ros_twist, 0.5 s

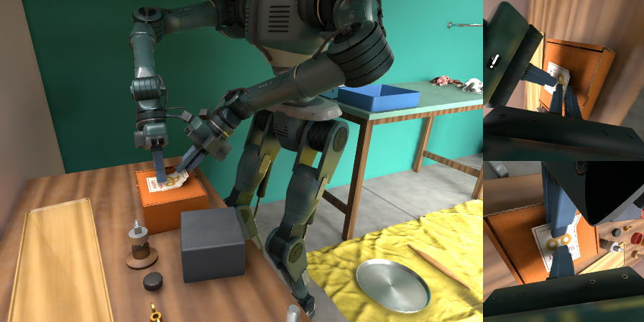R 509 66 88, 13 40 -91, 28 86 42, 0. L 458 80 98, 66 -24 -71, -67 22 -70, 6. Base. Camera 779 683 413, -59 -70 -40, -77 64 0

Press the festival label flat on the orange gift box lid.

right_twist: {linear: {x: 0.000, y: 0.000, z: 0.000}, angular: {x: 0.00, y: 0.00, z: 0.00}}
right_gripper: {position: 0.000}
left_twist: {linear: {x: -0.011, y: 0.003, z: 0.001}, angular: {x: 0.00, y: 0.00, z: 0.00}}
left_gripper: {position: 0.016}
cmd_vel: {linear: {x: 0.000, y: 0.000}, angular: {z: 0.000}}
